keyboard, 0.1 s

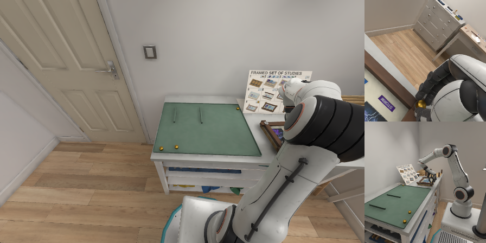R 549 538 354, 2 100 -1, 25 -1 -97, 12, tips 21 47 176, 34 80 178, 9 81 178, -14 60 80, -31 60 72. Base. Camera 609, 0 71 71, 100 0 0

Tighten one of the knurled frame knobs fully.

> a1 e12 x12
